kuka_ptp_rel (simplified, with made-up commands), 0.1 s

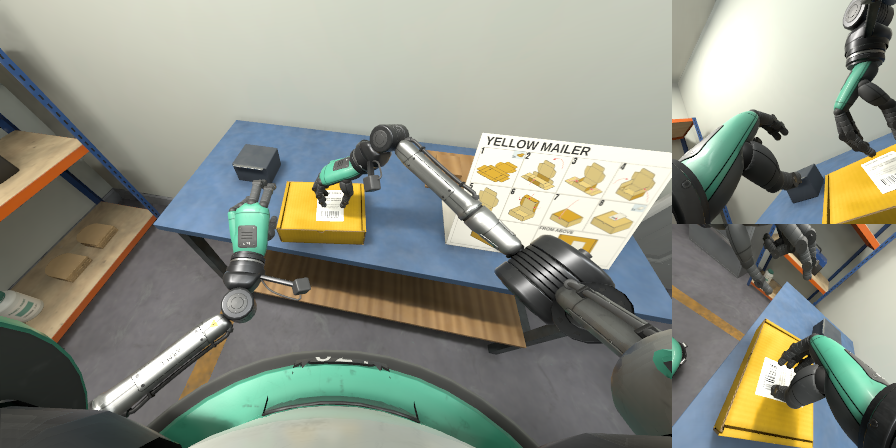R joints 46 17 -48 80 65 -72 -41, 495 22 129, 1 0 -100, 17 99 0, 35, tips 15 26 125, 22 74 127, 3 79 128, -13 76 123, -30 78 112. L joints -17 37 -32 125 -87 -47 105, 428 159 193, 88 1 -47, -47 -4 -88, 61, tips 15 -9 125, 23 -86 126, 6 -85 125, -10 -40 66, -21 -40 59. Torso joints 351. Base. Head 2 52. Camera 89 4 599, 58 2 -81, 4 -100 0

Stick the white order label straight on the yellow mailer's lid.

R: PTP_REL {A1 -1.00, A2 3.31, A3 1.64, A4 3.50, A5 1.62, A6 -1.45, A7 -0.02}
R: GRIP(69.3)
R: SET_index({index_x -0.4, index_y 2.6, index_z 0.0})
R: SET_middle({middle_x -0.3, middle_y 1.7, middle_z -0.9})
R: SET_ring({ring_x 0.8, ring_y 1.6, ring_z -0.3})
R: SET_little({little_x -0.4, little_y 2.8, little_z -0.7})
L: PTP_REL {A1 0.01, A2 0.14, A3 0.14, A4 -0.12, A5 0.02, A6 0.05, A7 0.27}
L: GRIP(69.5)
